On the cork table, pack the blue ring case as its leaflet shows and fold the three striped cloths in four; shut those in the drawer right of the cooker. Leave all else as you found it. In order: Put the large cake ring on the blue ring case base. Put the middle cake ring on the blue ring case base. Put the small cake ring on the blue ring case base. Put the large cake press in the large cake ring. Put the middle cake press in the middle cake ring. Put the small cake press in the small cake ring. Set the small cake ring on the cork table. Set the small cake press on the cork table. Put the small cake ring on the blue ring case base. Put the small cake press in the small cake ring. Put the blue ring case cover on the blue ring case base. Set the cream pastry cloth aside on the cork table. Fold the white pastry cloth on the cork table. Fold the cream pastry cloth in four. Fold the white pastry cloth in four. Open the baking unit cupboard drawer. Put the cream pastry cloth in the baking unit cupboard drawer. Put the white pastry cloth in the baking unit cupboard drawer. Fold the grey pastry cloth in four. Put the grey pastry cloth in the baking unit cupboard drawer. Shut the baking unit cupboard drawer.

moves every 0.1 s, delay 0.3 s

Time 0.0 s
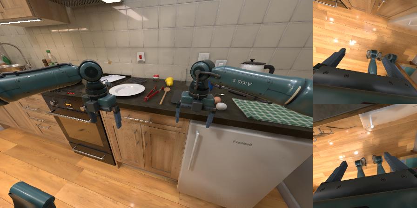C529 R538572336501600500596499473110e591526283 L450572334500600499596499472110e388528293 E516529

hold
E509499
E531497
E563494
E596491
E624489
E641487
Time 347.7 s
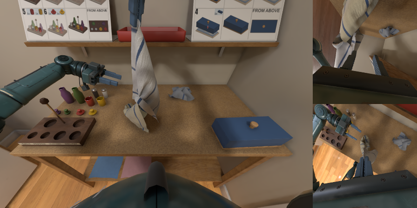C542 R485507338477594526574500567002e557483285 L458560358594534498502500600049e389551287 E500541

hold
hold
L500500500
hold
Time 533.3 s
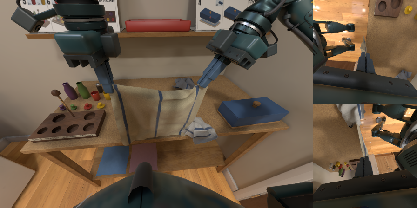C542 R532539313454588489523500403002e615531290 L471539305500600500505500600002e405487269 E494541

R496504494 L496506496
R497507497 L496508497
R497509499 L497510499
R497510499 L497511500
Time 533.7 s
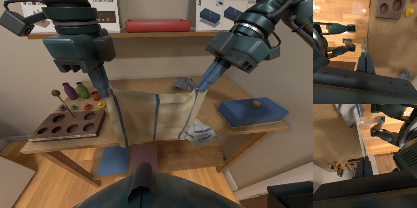C542 R531540309454588489523500403002e616530289 L469540302500600500505500600002e403487267 E494541

R498511499 L497512500
R498511500 L497512500
R498510501 L498511501
R498509502 L498510502
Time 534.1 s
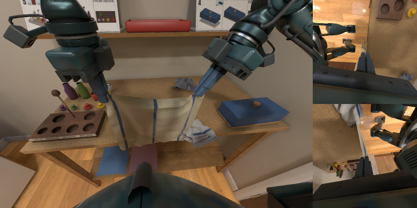C542 R529545308454588489523500403002e616532289 L467545302500600500505500600002e401489267 E494541

R499507504 L498508504
R499506506 L498507506
R499505508 L499506508
R499504508 L499505509
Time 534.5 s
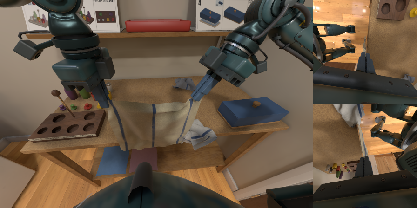C542 R528548309454588489523500403002e616533289 L467550303500600500505500600002e400490268 E494541

R499503508 L499504509
R499504509 L499504509
R499504508 L499504509
R499503507 L500503507
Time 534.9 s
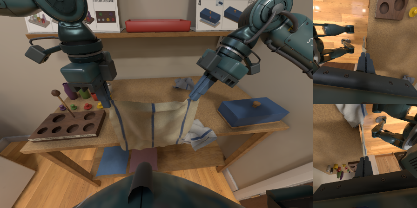C542 R528550312454588489523500403002e616534290 L466552306500600500505500600002e400491269 E494541

R499502505 L500502505
R500501503 L500501503
hold
hold
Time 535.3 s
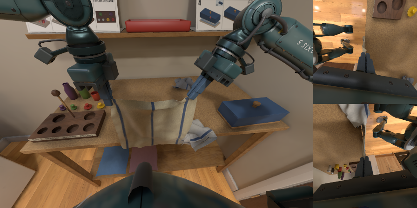C542 R528552316454588489523500403002e615535291 L466553309500600500505500600002e401492271 E494541

hold
hold
hold
hold
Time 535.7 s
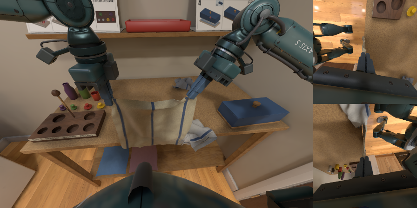C542 R528552316454588489523500403002e614535291 L466554310500600500505500600002e401493272 E494541

hold
hold
hold
hold
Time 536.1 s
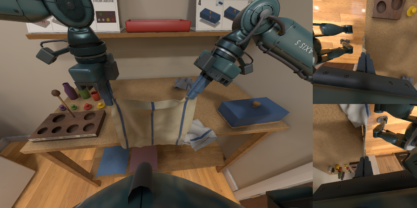C542 R528552316454588489523500403002e614535291 L466554309500600500505500600002e401493272 E494541

R499503506500501500500 L499503507500499500500
R498506512500502500500 L498506513500498500500
R498507514500503500500 L497508515500498500500e505502505
R498507514500503500500 L498508514500497500500
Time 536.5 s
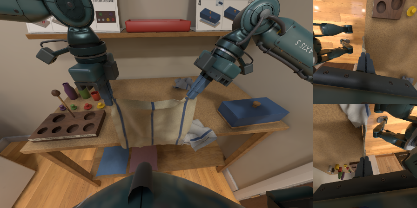C542 R528552317454588489523500403002e614535292 L466554311500600500504500600002e401493272 E494541

R499506514e497500503 L498507514
R498507514500502500500e497499503 L498508515500498500500
R498507514500503500500 L498508515500497500500
R498507513500503500500 L498508514
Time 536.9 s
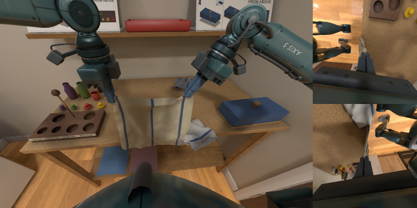C542 R527555322454588491520500402002e613536293 L465556316500600500501500600002e402493274 E494541

R499508513 L498508514
R498509513 L498509514500499500500
R498510514 L498510514
R498509514 L498510513
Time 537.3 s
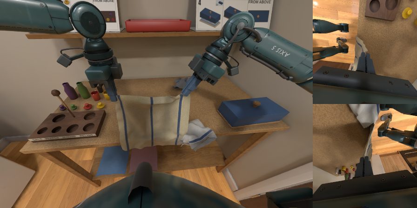C542 R526558328454588492516500401002e612536294 L464560322500600500498500600002e404495277 E494541

R498509513 L498510513
R498510513 L498510513
R498510513 L498510513
R499509513 L499510513
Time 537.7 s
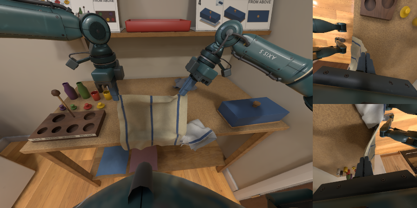C542 R525562334454588492516500401002e609538296 L463564328500600500497500600002e405498280 E494541

R499509513 L499510513
R499510513 L499510513
R498510513 L498511513
R499510513 L498511513
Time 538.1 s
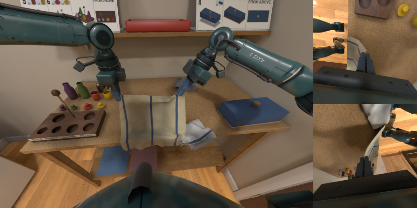C542 R524566340454588492516500401002e607540299 L462569334500600500497500600002e407502285 E494541

R499510513 L499511513e506505506
R499511513 L499510512e507504506
R499510512 L499510512
R499510511 L499510511
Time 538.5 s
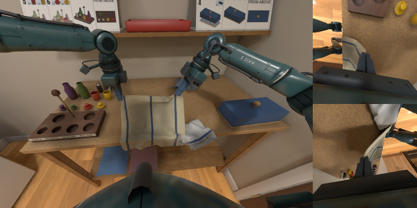C542 R524570345454588492516500401002e605541300 L462573339500600500497500600002e409504287 E494541

R499509510 L499510510
R499509509 L499509508
R499508507 L499508506
R499507504 L500507505
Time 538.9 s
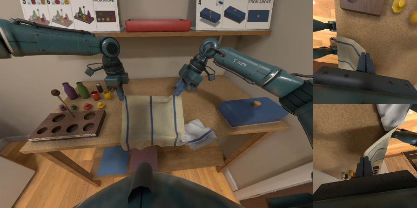C542 R523575350454588492516500401002e601543303 L461578345500600500498500600002e412507290 E494541

R500504503 L500505503
R500503502 L500503502
hold
hold
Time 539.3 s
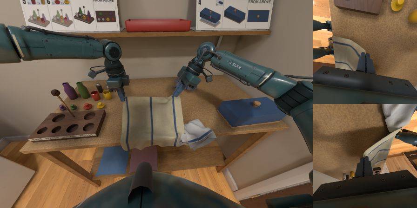C542 R523578352454588492516500401002e600545303 L461581347500600500498500600002e412509292 E494541

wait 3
R500503504 L499502504
R499506507 L499505508
R499508509 L499508510
R499507509 L498508510
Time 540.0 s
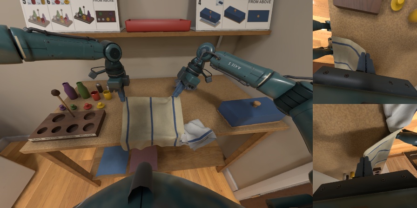C542 R523578353454588492516500401002e600545304 L461581347500600500498499600002e413510292 E494541

R498507509 L498507510
R498507509 L498506510
R499508509 L499507510
R499508508 L499507510
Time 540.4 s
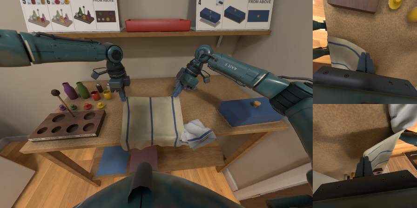C542 R523581356454588492516500401002e597546305 L460584351500600500498500600002e415513294 E494541

R499508508 L498507510
R499507508 L498507509
R498507509 L499508508
R498507509 L499508508
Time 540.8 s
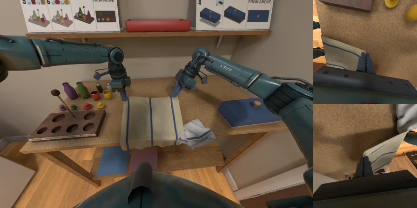C542 R522585360454588492516500401002e595547306 L460587356500600500498500600002e417516296 E494541

R499508508 L498508508
R499507507 L498508508
R499506507 L499507507e507503504
R499506507 L499506506
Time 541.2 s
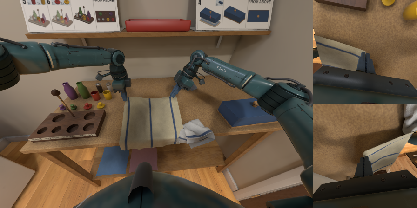C542 R521588364454588492516500401002e592548308 L459590359500600501498499600002e419519298 E494541

R499504505 L499504505
R499503503 L499503503
L500501501
hold
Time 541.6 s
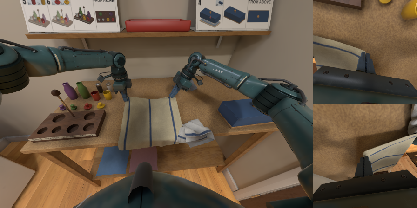C542 R521591367454588492517500401002e589549309 L458593362500600501498499600002e421521299 E494541

hold
L500500500499500499500
hold
hold
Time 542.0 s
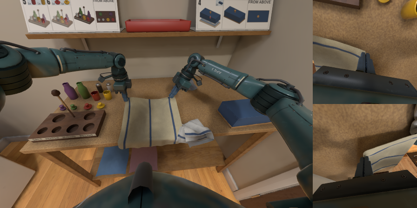C542 R521591367454588492516500401002e589549309 L458594363499600501498499600002e421521299 E494541

hold
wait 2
R501496495501501500500 L500496495502498501500
R501491489503503500500 L501492490503497501500
R501489486504503501500 L501489488503497500500
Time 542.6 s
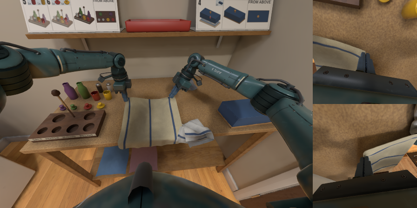C542 R521591367454588492516500401002e589549309 L458594363500600500498500600002e421522300 E494541

R501490487503503501500 L501489489503497500500
R501491488502503501500 L500491488503496500500
R500490487503503500500 L500491487503497500500
R500491486504502500500 L501491487504498500500
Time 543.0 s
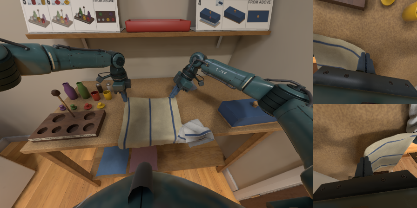C542 R521588363453588497513504401002e596548306 L459591359500600504494496600002e417516297 E494541

R501493486505501501500 L502493487505499501500
R501494487506500501500e515496490 L501494487506500501500
R501495487506500501500e515495490 L501493487507500501500e491485488
R501495486506500500500 L501494486507500500500e492485488
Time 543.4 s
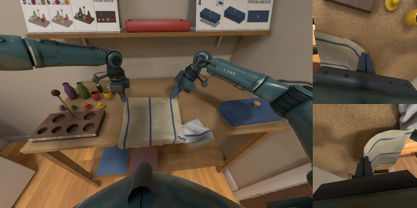C542 R521584358453588503510508401002e600547303 L459587354499600508491492599002e413513293 E494541

R501496485506500500500 L501495486506500500500
R501497486507500501500 L501497485506500501500
R501498485508500501500 L501498485507500501500
R501498485508500501500 L502498485508500501500
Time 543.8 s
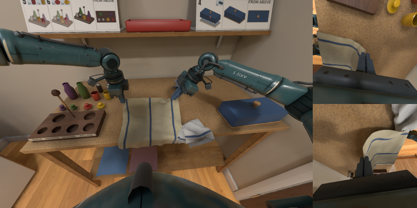C542 R522582352452587511509517402002e606546299 L459585348498598518491482598002e409507289 E494541

R501498485508500501500 L501499485508500500500
R501499485507500501500 L501499485508500501500
R501500485507500501500 L501499486508500501500
R500500490 L501499491
